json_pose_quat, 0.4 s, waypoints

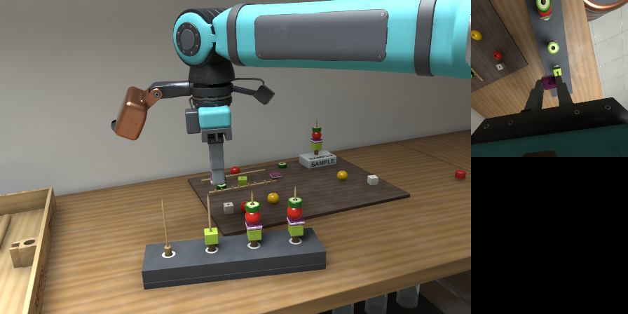R 472 490 170, 0 0 -100, -100 -7 0, 25. Base. Camera -182 475 419, 95 -3 -32, -4 -100 -5
{"arm": {"position": [0.472, 0.490, 0.170], "rotation": [0.000, 0.733, -0.681, 0.002], "gripper": 0.025}, "base": [0.000, 0.000, 0.000]}

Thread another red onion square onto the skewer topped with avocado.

{"arm": {"position": [0.450, 0.508, 0.171], "rotation": [0.000, 0.733, -0.680, -0.001], "gripper": 0.023}}
